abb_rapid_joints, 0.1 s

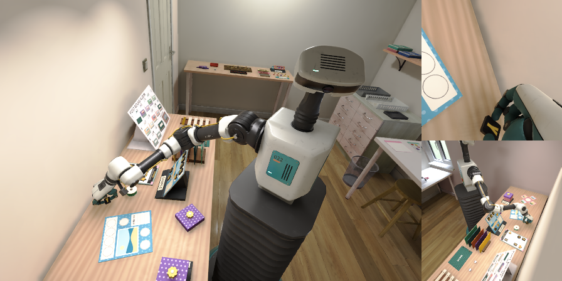R joints -8 58 85 35 -55 22, 371 -625 38, -20 -16 -97, 92 -37 -13, 12, tips 18 28 107, 18 64 108, 6 45 63, -10 43 56, -22 42 51. Torso joints 385. Base. Camera 642 85 888, -68 -45 -59, -60 80 9
MoveAbsJ [-7.9,57.8,85.3,34.8,-54.9,22.3], vmax, fine, tool0;
g_MoveTo 11.7;
Set_thumb [17.5,28.1,106.9];
Set_index [17.8,64.2,108.2];
Set_middle [6.3,45.3,62.8];
Set_ring [-10.0,42.9,55.7];
Set_little [-22.0,41.9,51.0];
Set_torso [384.6];
Set_base [0.0,0.0,0.0];

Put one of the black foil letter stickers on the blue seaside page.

MoveAbsJ [-7.1,57.7,84.7,40.0,-51.3,10.3], vmax, fine, tool0;
g_MoveTo 0.0;
Set_thumb [17.4,31.9,104.1];
Set_index [18.3,59.0,106.0];
Set_middle [6.3,44.6,62.7];
Set_ring [-10.3,42.3,55.8];
Set_little [-21.6,41.9,51.1];
Set_base [-0.1,0.0,0.0];
